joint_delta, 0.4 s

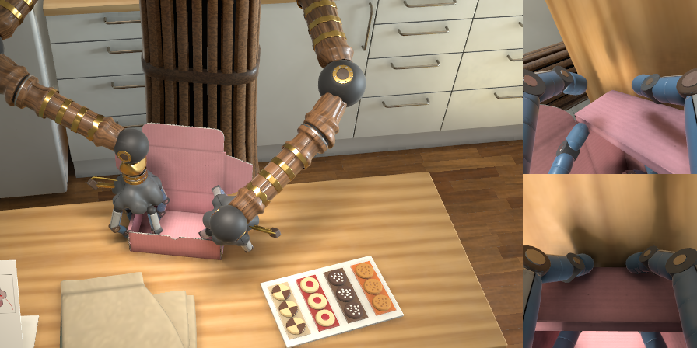R joints 35 71 -115 102 65 -70 -58, 583 -79 871, 0 2 -100, -69 72 1, 59, tips 0 -39 179, 39 0 179, 1 40 179, -40 -1 179. L joints 27 68 -106 65 105 -100 -106, 573 154 918, -70 -1 -72, 60 55 -58, 74, tips 0 47 179, 48 0 179, 5 -46 178, -47 1 178. Torso joints 490. Base. Camera 1837 226 2365, -70 0 -71, -5 100 5

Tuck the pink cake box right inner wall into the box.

R490497493490496494506504t500500500i500500500m498504503r503501500 L513501487535480519563484t500499500i500500500m499517497r501501500 T498 B500500500
